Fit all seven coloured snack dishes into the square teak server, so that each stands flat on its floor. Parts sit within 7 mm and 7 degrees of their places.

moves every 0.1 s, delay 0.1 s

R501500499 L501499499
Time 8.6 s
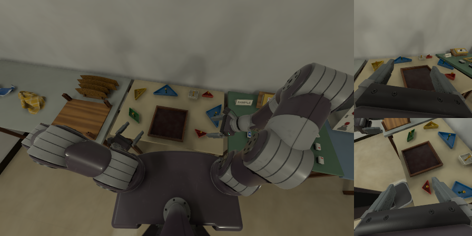C562 R546665322437574524537500593094e573555293 L441677329550507586585511449094e392608286

B503504498
B509513491
R498499501 B517525483
B525536476
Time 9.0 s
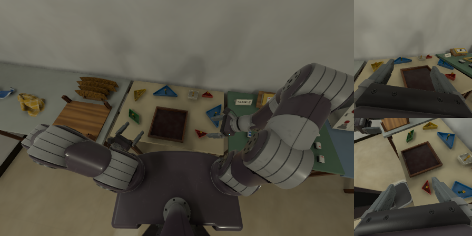C562 R546665323437574525537500593094e572555295 L440676330550507586585511449094e391608286

B531543472
L496502504 B533546470
B532545470
B529541472
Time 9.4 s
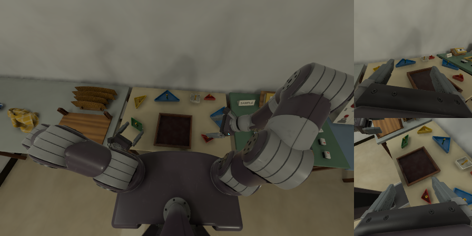C562 R547665322438574524537500593094e576555292 L442677329550507586585510449094e396608282

B523533478
B515521486
B507509493
hold
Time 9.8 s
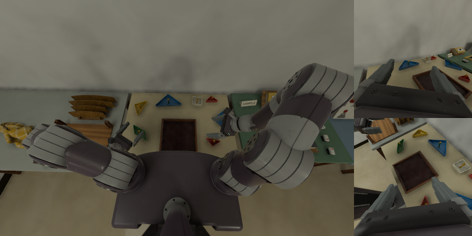C562 R548665321438574524537501593094e576555292 L443677328550507586585510449094e395608284

hold
hold
hold
hold
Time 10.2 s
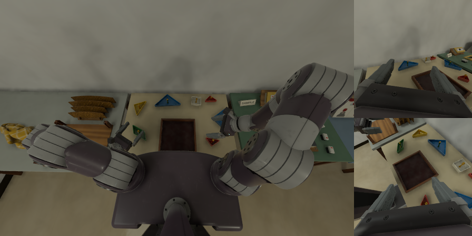C562 R546665322437574524536500593094e573555294 L441677329550507586585511449094e392608286

hold
hold
hold
hold
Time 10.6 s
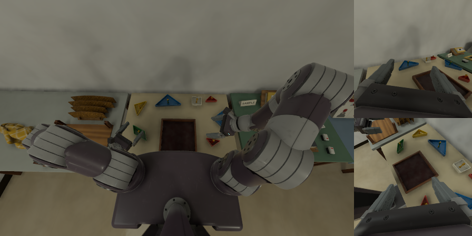C562 R546665322437574524537500593094e573555293 L441677329550507586585511449094e392608286

R501503499e500503500 L501503499e500503500
R500509500e500510500 L500509500e500510500
R500516500e500516500 L500516500e500516500
R500522500e501522501 L500521500e500522500
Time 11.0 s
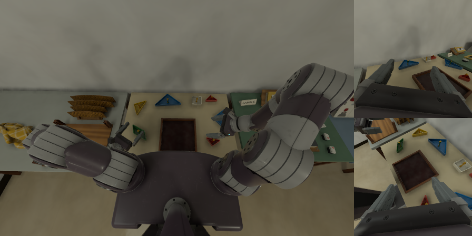C562 R546665322437574524537500593094e574555294 L441677329550507586585511449094e392608286

R501526499e502526503 L501526499e500527500
R501525499e501525501 L501525499e500526500
R501523500e500523500 L500522500e500523500
R500521499e500522500 L500521500e500521500
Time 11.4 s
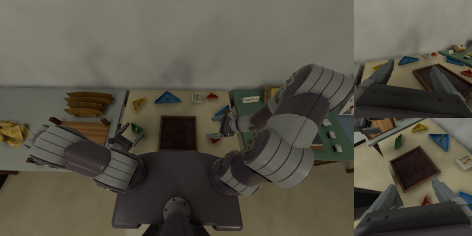C562 R546667322437574524537501593094e574555294 L441678329550507586585511449094e392608286

R500520499e499520499 L500520499e500521500
R501520499e500521500 L501520499e500521500
R501520499e500520500 L501520499e500520500
R500519500e499520499 L501519500e500519500
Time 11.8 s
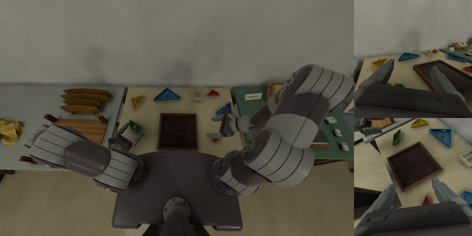C562 R546667322437574524537501593094e574555294 L441679329550507586585511449094e392609286

R500517500e498518498 L500517500e500518500
R501512499e498514496 L500512499e500513500
R501506499 L500506499
Re499503499 Le501502500
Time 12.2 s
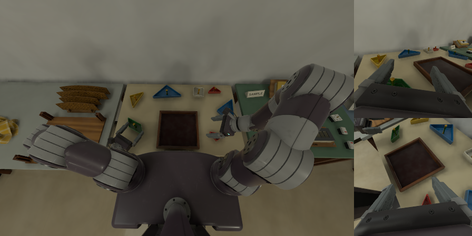C562 R546665322437574524537501593094e573556293 L441677329550507586585511449094e392608286

hold
hold
hold
R505502505500502500460
R512505511499504499460
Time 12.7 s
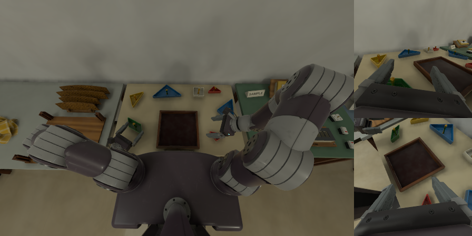C562 R547666323438574525538500593093e574556293 L441677329550507586585511449094e393608286

R522508521499506498460
R530511529499509497484
R534513533498511497500
R535513534498511496500
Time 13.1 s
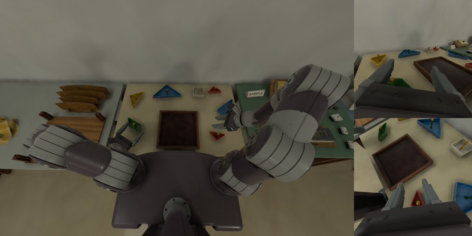C562 R557670333443577529547501588046e577559297 L441677329550507586585511449094e392608286

R536513534499511496500
R536512534499512496500
R536513534498512496500
R535513534498511497500
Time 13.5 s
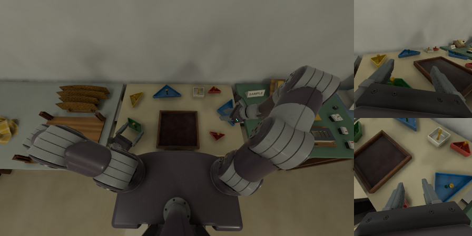C562 R574676350453581536562502578046e584567305 L441677329550507586585511449094e392608286

R535513534498511497500
R535513533498512497500
R533517531498511497500
R528520526499509497500
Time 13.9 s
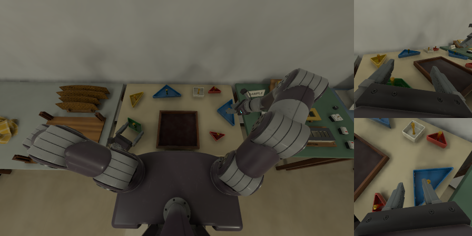C562 R589683364462584539574502567046e589576312 L441677329550507586585511449094e392608286

R517516516500506498500
R508510507500503498500
R503505502
R502503500
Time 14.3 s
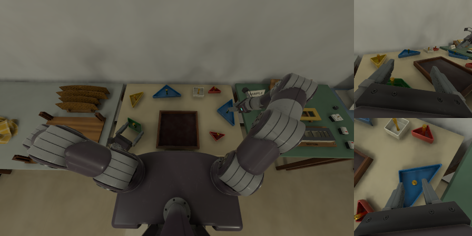C562 R593689369466585540578501563046e591581314 L441677329550507586585511449094e392608285

hold
hold
hold
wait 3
R500498498
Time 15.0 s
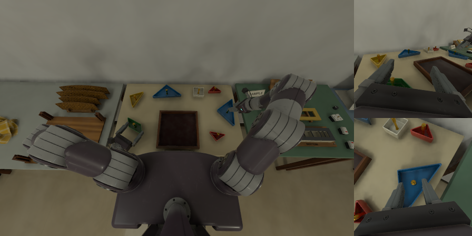C562 R594689369466585541578501563046e591582315 L441677329550507586585511449094e392608286

hold
hold
hold
R496508503
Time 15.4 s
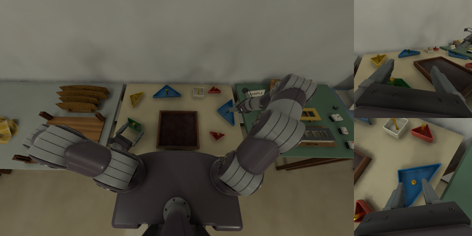C562 R594689369466585541578501563046e591582314 L441677329550507586585511449094e392608286

R493517507500501500500
R494521508
R496520506
R498514503
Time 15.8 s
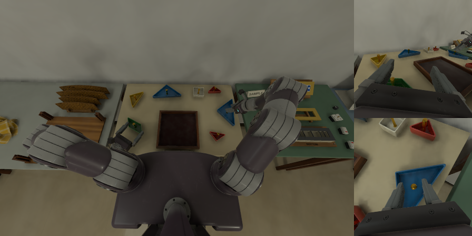C562 R591696372466585541578501562046e591587317 L441677329550507586585511449094e392608285

R499507500
R500503499
L500499499
hold
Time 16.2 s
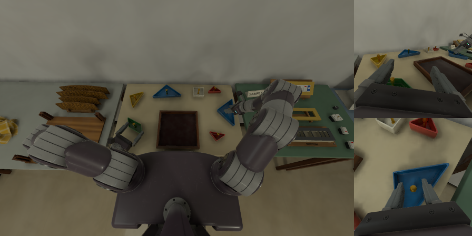C562 R591700372466585541578501562046e591592319 L441677329550507586585511449094e392608285

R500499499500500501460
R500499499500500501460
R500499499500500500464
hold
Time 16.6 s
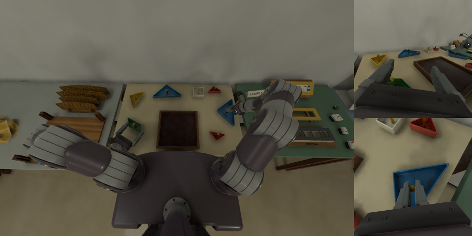C562 R591700373466585541578502562015e591592319 L441677329550507586585511449094e392608285

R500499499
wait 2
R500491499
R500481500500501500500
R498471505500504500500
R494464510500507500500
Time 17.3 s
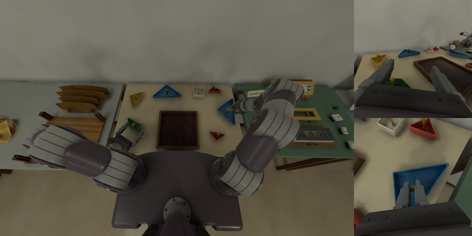C562 R591695373467585541579501561016e589585317 L441677329550507586585511449094e392608285

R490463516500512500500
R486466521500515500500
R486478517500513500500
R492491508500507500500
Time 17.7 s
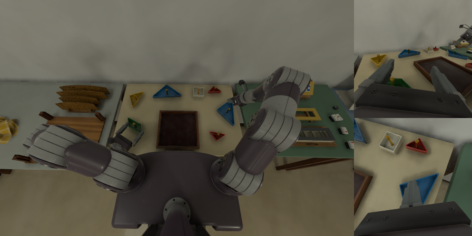C562 R586680381476585547589501545000e581574317 L441677329550507586585511449094e392608286

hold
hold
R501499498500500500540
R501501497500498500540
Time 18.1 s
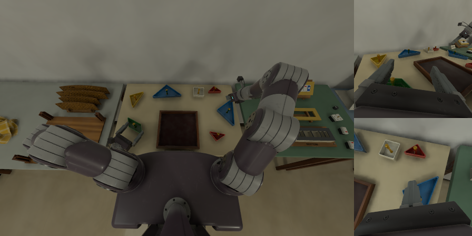C562 R585679382477585547591501542000e580574317 L441677329550507586585511449094e392608285

R502504495499494500540
R505508492499489499513
R508511488498486499500
R509513486498484499500
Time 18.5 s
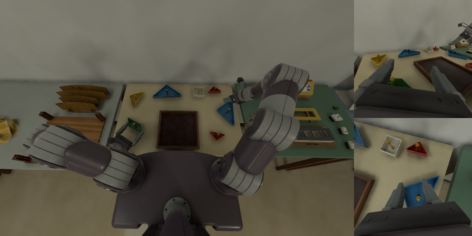C562 R586682379473586543585501552046e584577318 L441677329550507586585511449094e392608286

R509514486498484498500
R508517486498485498500
R507520487498487499500
R505523492499491499500
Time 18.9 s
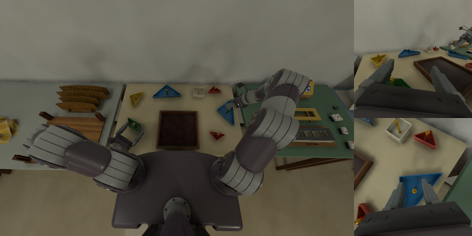C562 R590689374465588533571501571046e589584319 L441677329550507586585511449094e392608286

R503523496500495499500
R501518498
R500512499
R500507499
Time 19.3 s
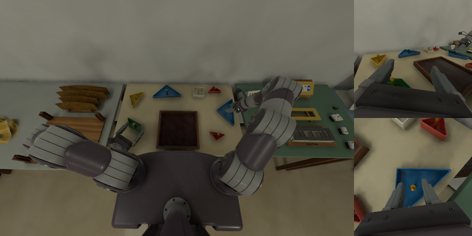C562 R591698372464588530566501575046e591591321 L441677329550507586585511449094e392608285

R500503499
hold
hold
R500499499500500500460
